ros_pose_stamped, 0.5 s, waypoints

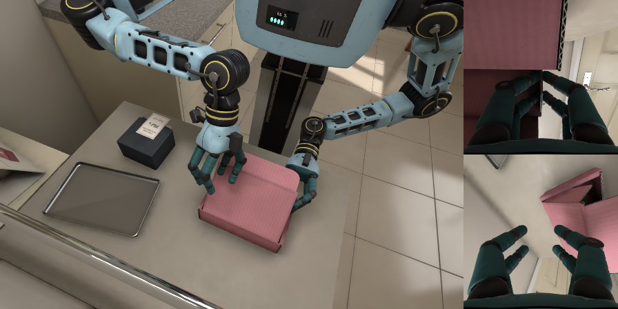R 433 -56 195, 38 10 -92, -83 47 -30, 40, tips 19 -28 131, 19 28 131, -19 28 131, -19 -29 131. L 379 115 105, 99 0 -13, 0 100 -1, 0, tips 18 7 130, 19 -6 130, -19 -6 131, -19 7 130. Base. Camera 684 50 666, -56 -17 -81, -37 93 5
right_pose: {position: {x: 0.4326, y: -0.0564, z: 0.1945}, orientation: {x: -0.510, y: 0.836, z: -0.059, w: 0.193}}
right_gripper: {position: 0.0397}
right_thumb: {thumb_x: 0.0185, thumb_y: -0.0278, thumb_z: 0.1314}
right_index: {index_x: 0.0186, index_y: 0.0281, index_z: 0.1312}
right_middle: {middle_x: -0.0186, middle_y: 0.0278, middle_z: 0.1312}
right_ring: {ring_x: -0.0186, ring_y: -0.0285, ring_z: 0.1309}
left_pose: {position: {x: 0.3795, y: 0.1150, z: 0.1046}, orientation: {x: -0.004, y: 0.752, z: -0.005, w: 0.659}}
left_gripper: {position: 0.0000}
left_thumb: {thumb_x: 0.0184, thumb_y: 0.0070, thumb_z: 0.1304}
left_index: {index_x: 0.0186, index_y: -0.0057, index_z: 0.1301}
left_middle: {middle_x: -0.0186, middle_y: -0.0059, middle_z: 0.1309}
left_ring: {ring_x: -0.0186, ring_y: 0.0069, ring_z: 0.1299}
base: {forward: 0.0000, left: 0.0000, turn_left: 0.000}

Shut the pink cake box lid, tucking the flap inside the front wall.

right_pose: {position: {x: 0.3667, y: 0.0561, z: 0.1808}, orientation: {x: -0.696, y: 0.717, z: 0.030, w: -0.025}}
right_gripper: {position: 0.0403}
right_index: {index_x: 0.0186, index_y: 0.0286, index_z: 0.1312}
right_middle: {middle_x: -0.0186, middle_y: 0.0280, middle_z: 0.1315}
right_ring: {ring_x: -0.0186, ring_y: -0.0285, ring_z: 0.1310}
left_pose: {position: {x: 0.3804, y: 0.1156, z: 0.1039}, orientation: {x: -0.005, y: 0.752, z: -0.005, w: 0.659}}
left_gripper: {position: 0.0004}
left_thumb: {thumb_x: 0.0184, thumb_y: -0.0129, thumb_z: 0.1194}
left_index: {index_x: 0.0186, index_y: 0.0212, index_z: 0.1119}
left_middle: {middle_x: -0.0186, middle_y: 0.0225, middle_z: 0.1126}
left_ring: {ring_x: -0.0186, ring_y: -0.0202, ring_z: 0.1120}
base: {forward: 0.0002, left: 0.0000, turn_left: 0.000}
